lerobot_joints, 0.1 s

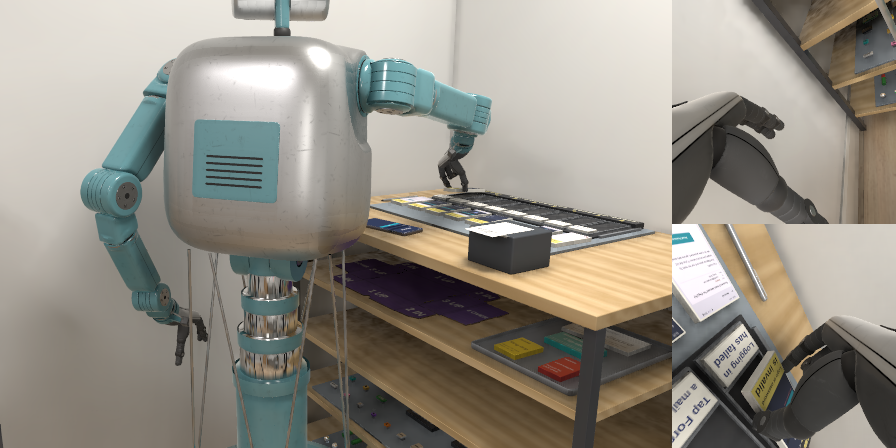R joints 84 28 -81 43 88 -45 -50, 715 -282 887, 24 -28 -93, 61 79 -8, 34, tips 15 13 124, 15 79 126, 6 45 62. L joints -41 10 -4 77 17 17 -7, 100 270 532, 14 0 -99, -99 0 -14, 96, tips 15 12 123, 21 -106 124, 4 -106 125. Torso joints 289. Base. Camera -1183 -568 1200, 92 32 -22, 33 -94 1
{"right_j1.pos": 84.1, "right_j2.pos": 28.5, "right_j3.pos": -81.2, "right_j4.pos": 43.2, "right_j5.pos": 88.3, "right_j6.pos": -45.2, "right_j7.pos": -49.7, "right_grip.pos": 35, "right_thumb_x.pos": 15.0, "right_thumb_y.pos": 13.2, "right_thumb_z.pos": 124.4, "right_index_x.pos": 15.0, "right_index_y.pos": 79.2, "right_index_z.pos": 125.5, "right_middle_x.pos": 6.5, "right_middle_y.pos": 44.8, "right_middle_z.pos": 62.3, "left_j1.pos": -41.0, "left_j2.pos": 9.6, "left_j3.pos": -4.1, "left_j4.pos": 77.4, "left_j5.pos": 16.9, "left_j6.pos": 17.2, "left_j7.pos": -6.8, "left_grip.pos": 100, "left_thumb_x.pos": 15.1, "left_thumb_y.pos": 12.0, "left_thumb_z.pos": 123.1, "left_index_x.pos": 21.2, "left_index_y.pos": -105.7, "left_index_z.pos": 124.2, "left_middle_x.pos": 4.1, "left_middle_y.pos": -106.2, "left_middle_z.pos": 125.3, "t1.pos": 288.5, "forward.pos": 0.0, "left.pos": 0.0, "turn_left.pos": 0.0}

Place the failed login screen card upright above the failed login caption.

{"right_j1.pos": 83.4, "right_j2.pos": 27.1, "right_j3.pos": -79.8, "right_j4.pos": 39.8, "right_j5.pos": 90.3, "right_j6.pos": -45.5, "right_j7.pos": -54.3, "right_grip.pos": 19, "right_thumb_x.pos": 15.9, "right_thumb_y.pos": 25.0, "right_thumb_z.pos": 123.3, "right_index_x.pos": 16.0, "right_index_y.pos": 68.2, "right_index_z.pos": 124.4, "right_middle_x.pos": 6.5, "right_middle_y.pos": 44.8, "right_middle_z.pos": 62.2, "left_j1.pos": -41.0, "left_j2.pos": 9.6, "left_j3.pos": -4.1, "left_j4.pos": 77.4, "left_j5.pos": 16.9, "left_j6.pos": 17.2, "left_j7.pos": -6.7, "left_grip.pos": 100, "left_thumb_x.pos": 15.1, "left_thumb_y.pos": 11.9, "left_thumb_z.pos": 123.1, "left_index_x.pos": 21.2, "left_index_y.pos": -105.6, "left_index_z.pos": 124.3, "left_middle_x.pos": 4.1, "left_middle_y.pos": -106.1, "left_middle_z.pos": 125.3, "t1.pos": 288.5, "forward.pos": -0.1, "left.pos": 0.0, "turn_left.pos": 0.0}
